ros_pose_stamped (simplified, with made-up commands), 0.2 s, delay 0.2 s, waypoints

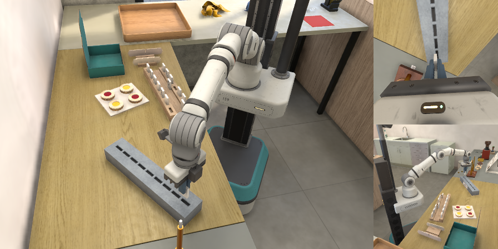R 777 8 928, -1 0 -100, -94 33 1, 7. Base. Camera 1229 176 1612, -69 -26 -68, -39 92 4
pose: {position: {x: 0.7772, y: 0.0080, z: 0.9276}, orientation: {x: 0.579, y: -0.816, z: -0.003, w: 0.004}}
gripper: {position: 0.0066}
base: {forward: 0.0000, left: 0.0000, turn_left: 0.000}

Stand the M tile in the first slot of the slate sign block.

pose: {position: {x: 0.7744, y: 0.0118, z: 0.9183}, orientation: {x: 0.578, y: -0.816, z: -0.005, w: 0.005}}
gripper: {position: 0.0003}
